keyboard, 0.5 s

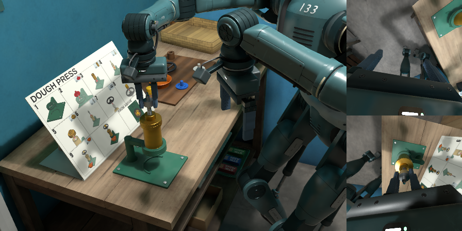R -107 542 869, 0 100 0, -100 0 4, 25. L 99 492 700, 0 100 0, -27 0 96, 110. Base. Camera 767, -4 56 83, 100 8 0

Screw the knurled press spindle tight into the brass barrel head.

R> r1 z11
